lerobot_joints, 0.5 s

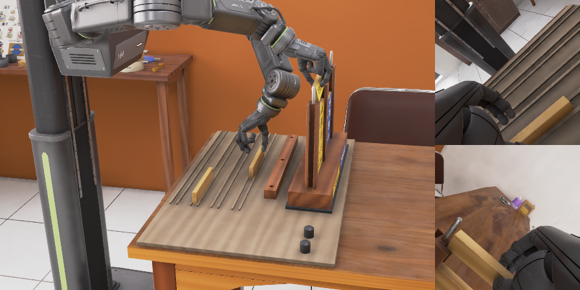R joints 106 28 -113 97 50 -56 84, 634 -65 1059, 24 3 -97, 97 8 24, 6, tips 13 29 104, 20 48 105, 6 47 105, -8 36 47, -18 35 43. L joints 85 7 -120 67 125 -76 -129, 456 28 838, 12 0 -99, 99 4 12, 31, tips 13 -18 105, 20 -61 105, 5 -61 106, -9 -34 55, -18 -33 50. Torso joints 752. Base. Camera 828 -1475 1479, -28 88 -38, 96 29 -3
{"right_j1.pos": 106.5, "right_j2.pos": 28.1, "right_j3.pos": -112.6, "right_j4.pos": 96.7, "right_j5.pos": 49.6, "right_j6.pos": -55.7, "right_j7.pos": 84.1, "right_grip.pos": 8, "right_thumb_x.pos": 12.8, "right_thumb_y.pos": 28.6, "right_thumb_z.pos": 104.3, "right_index_x.pos": 19.7, "right_index_y.pos": 47.6, "right_index_z.pos": 105.4, "right_middle_x.pos": 5.7, "right_middle_y.pos": 47.1, "right_middle_z.pos": 105.1, "right_ring_x.pos": -8.5, "right_ring_y.pos": 36.1, "right_ring_z.pos": 47.0, "right_little_x.pos": -18.3, "right_little_y.pos": 35.4, "right_little_z.pos": 42.6, "left_j1.pos": 85.0, "left_j2.pos": 7.0, "left_j3.pos": -120.3, "left_j4.pos": 67.2, "left_j5.pos": 124.9, "left_j6.pos": -76.4, "left_j7.pos": -128.9, "left_grip.pos": 38, "left_thumb_x.pos": 12.6, "left_thumb_y.pos": -17.6, "left_thumb_z.pos": 105.0, "left_index_x.pos": 19.6, "left_index_y.pos": -60.7, "left_index_z.pos": 105.4, "left_middle_x.pos": 5.2, "left_middle_y.pos": -60.8, "left_middle_z.pos": 105.9, "left_ring_x.pos": -8.7, "left_ring_y.pos": -34.1, "left_ring_z.pos": 55.1, "left_little_x.pos": -17.9, "left_little_y.pos": -32.6, "left_little_z.pos": 49.8, "t1.pos": 752.2, "forward.pos": 0.0, "left.pos": 0.0, "turn_left.pos": 0.0}

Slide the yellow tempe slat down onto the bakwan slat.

{"right_j1.pos": 106.7, "right_j2.pos": 25.8, "right_j3.pos": -113.1, "right_j4.pos": 90.0, "right_j5.pos": 64.1, "right_j6.pos": -54.2, "right_j7.pos": 74.2, "right_grip.pos": 0, "right_thumb_x.pos": 13.4, "right_thumb_y.pos": 44.0, "right_thumb_z.pos": 99.1, "right_index_x.pos": 18.8, "right_index_y.pos": 40.2, "right_index_z.pos": 102.1, "right_middle_x.pos": 4.4, "right_middle_y.pos": 38.4, "right_middle_z.pos": 100.5, "right_ring_x.pos": -8.6, "right_ring_y.pos": 35.9, "right_ring_z.pos": 46.8, "right_little_x.pos": -18.0, "right_little_y.pos": 35.5, "right_little_z.pos": 42.5, "left_j1.pos": 85.0, "left_j2.pos": 7.1, "left_j3.pos": -120.3, "left_j4.pos": 67.3, "left_j5.pos": 124.9, "left_j6.pos": -76.4, "left_j7.pos": -129.0, "left_grip.pos": 38, "left_thumb_x.pos": 12.7, "left_thumb_y.pos": -17.0, "left_thumb_z.pos": 105.0, "left_index_x.pos": 19.6, "left_index_y.pos": -60.9, "left_index_z.pos": 105.4, "left_middle_x.pos": 5.2, "left_middle_y.pos": -60.8, "left_middle_z.pos": 105.9, "left_ring_x.pos": -8.7, "left_ring_y.pos": -34.1, "left_ring_z.pos": 54.4, "left_little_x.pos": -17.2, "left_little_y.pos": -32.7, "left_little_z.pos": 49.4, "t1.pos": 751.8, "forward.pos": 0.0, "left.pos": 0.0, "turn_left.pos": 0.0}
